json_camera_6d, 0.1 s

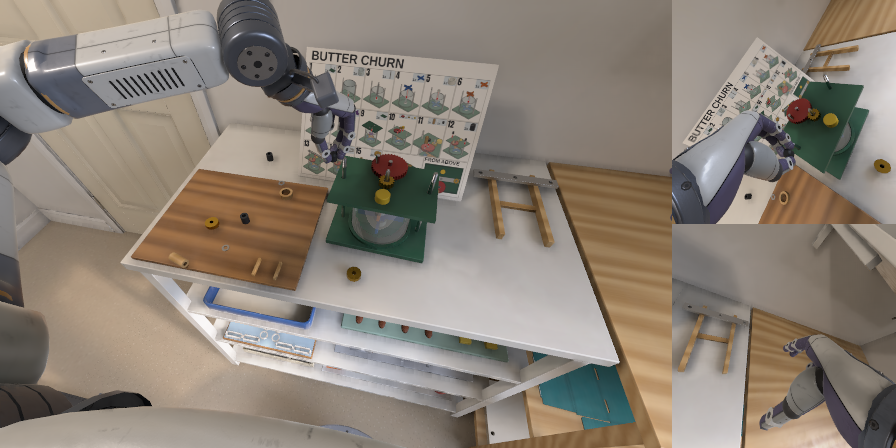R 503 -47 427, 0 63 77, 63 -60 49, 96, tips 15 -13 123, 24 106 124, 6 106 125, -10 40 66, -21 39 60. L -6 -125 517, 0 64 77, -74 52 -43, 6, tips 16 -35 124, 24 -57 125, 6 -55 126, -10 -42 56, -22 -42 51. Base. Head 12 51. Camera 531, 0 -64 -77
{"right": {"position": [0.503, -0.047, 0.427], "rotation": [-0.776, -0.486, 0.402, 0.630, -0.602, 0.490], "gripper": 0.096, "thumb": [0.015, -0.013, 0.123], "index": [0.024, 0.106, 0.124], "middle": [0.006, 0.106, 0.125], "ring": [-0.010, 0.040, 0.066], "little": [-0.021, 0.039, 0.060]}, "left": {"position": [-0.006, -0.125, 0.517], "rotation": [0.673, 0.570, -0.472, -0.740, 0.516, -0.431], "gripper": 0.006, "thumb": [0.016, -0.035, 0.124], "index": [0.024, -0.057, 0.125], "middle": [0.006, -0.055, 0.126], "ring": [-0.010, -0.042, 0.056], "little": [-0.022, -0.042, 0.051]}, "base": [0.000, 0.000, 0.000], "head": [0.208, 0.882]}

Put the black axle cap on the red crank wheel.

{"right": {"position": [0.503, -0.047, 0.427], "rotation": [-0.776, -0.486, 0.401, 0.630, -0.602, 0.490], "gripper": 0.096, "thumb": [0.015, -0.012, 0.123], "index": [0.024, 0.105, 0.124], "middle": [0.006, 0.106, 0.125], "ring": [-0.010, 0.040, 0.065], "little": [-0.021, 0.039, 0.060]}, "left": {"position": [0.054, -0.152, 0.527], "rotation": [0.674, 0.570, -0.470, -0.739, 0.519, -0.430], "gripper": 0.000, "thumb": [0.016, -0.045, 0.121], "index": [0.023, -0.051, 0.123], "middle": [0.006, -0.049, 0.123], "ring": [-0.010, -0.042, 0.056], "little": [-0.021, -0.041, 0.052]}, "base": [0.000, 0.000, 0.000], "head": [0.208, 0.882]}
